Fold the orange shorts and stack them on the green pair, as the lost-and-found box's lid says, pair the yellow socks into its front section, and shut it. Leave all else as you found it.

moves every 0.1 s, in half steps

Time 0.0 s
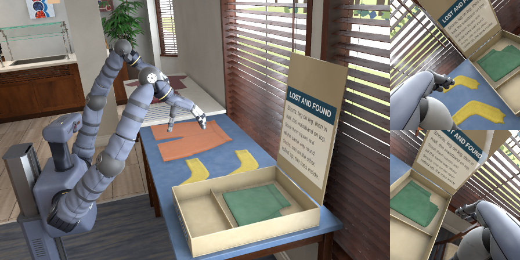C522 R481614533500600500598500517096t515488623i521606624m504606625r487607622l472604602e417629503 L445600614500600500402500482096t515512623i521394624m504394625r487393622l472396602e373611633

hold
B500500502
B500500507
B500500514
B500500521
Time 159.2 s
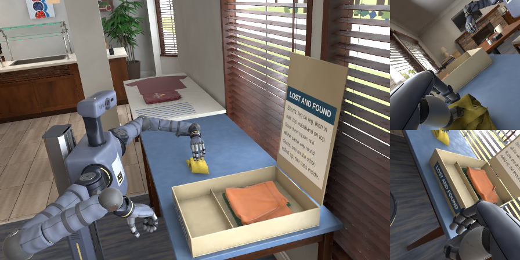C522 R436692493500600500561500579026t515526624i521567625m504568625r488567622l472570609e351670457 L482718674505581442494558581002t515461625i522445627m507445628r487453621l472451609e405679724

L496508519480494499500
L496510517483494499500
L496512517483494499500
L496514519480494499500
L496512519482494498500
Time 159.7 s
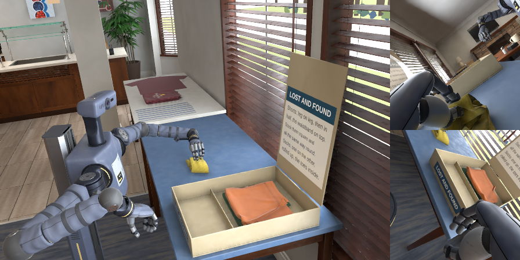C522 R435692493500600500561500579026t515526624i521567625m504568625r488567622l472570609e351670457 L481721679511568427490574567001t515461625i522445627m507445628r487453621l472451609e402688723

L495514518484496498500
L496510512487498499500e494540487
hold
L500502500
L502500499500500500500
L500500500
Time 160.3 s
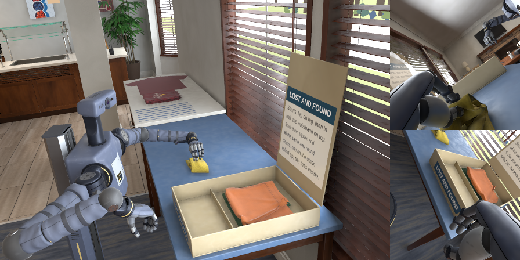C522 R436692493500600500561500579026t515526624i521567625m504568625r488567622l472570609e351670457 L481722681513562423490578561001t515461625i522444627m507444628r487453621l472451609e401695721

hold
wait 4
Lt506459477i496530486m498517491r500500501
L500498504t503475488i498515494m498506495r499490502l498491502
L499498506t501506499i499489500m497489498r498476502l497477502e498510497
L499498506t500528500i499477499m498476499r499470501l500468500e497512495
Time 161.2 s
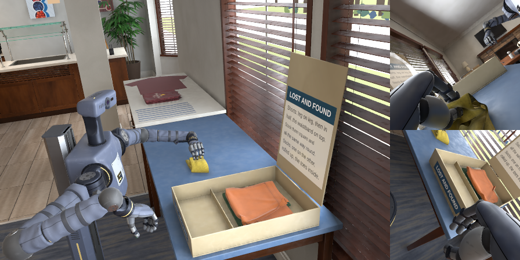C522 R436692493500600500561500579026t515526624i521567625m504568625r488567622l472570609e351670457 L480722682513562423490578561008t515462624i521440627m505439626r486437624l469436612e401696721

L499498506t501533500i499473497m499479498r500475499l502475499e498510497
L499498506i499479498m500484499r502486498l502487498e499506498
L499498506t500509499i500491499m500492499r502493498l502493498e501508497
L500494507i500499500e498506497
L498488511507500500500t500498500e496500500
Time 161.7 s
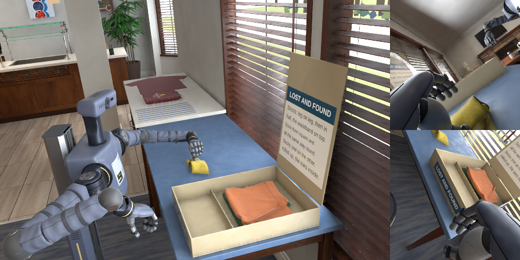C522 R436692493500600500561500579026t515526624i521567625m504568625r488567622l472570609e351670457 L480721684513563423490578562059t515491624i521416625m504417625r488417622l472414609e400698720

L495480515516500502500e493492504
L496476517519502504500e494484506
L498474516522502505500e499484506
L499474510524502504500e500480507
L499478506524502504500
